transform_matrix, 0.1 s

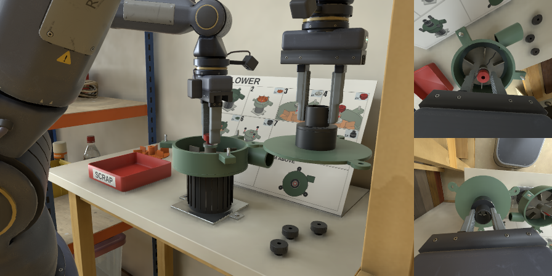R 469 -339 227, 0 0 -100, -20 98 0, 35. L 473 -112 158, 0 0 -100, -46 -89 0, 36. Base. Camera -8 -564 304, 70 68 -23, 69 -72 0
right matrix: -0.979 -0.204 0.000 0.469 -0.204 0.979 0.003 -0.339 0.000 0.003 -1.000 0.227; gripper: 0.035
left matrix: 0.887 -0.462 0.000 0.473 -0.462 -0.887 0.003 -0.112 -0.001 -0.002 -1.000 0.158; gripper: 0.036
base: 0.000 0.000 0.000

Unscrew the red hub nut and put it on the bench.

right matrix: -0.979 -0.204 0.001 0.468 -0.204 0.979 0.002 -0.339 -0.001 0.001 -1.000 0.229; gripper: 0.025
left matrix: 0.870 -0.493 0.000 0.473 -0.493 -0.870 0.002 -0.112 -0.001 -0.002 -1.000 0.157; gripper: 0.000
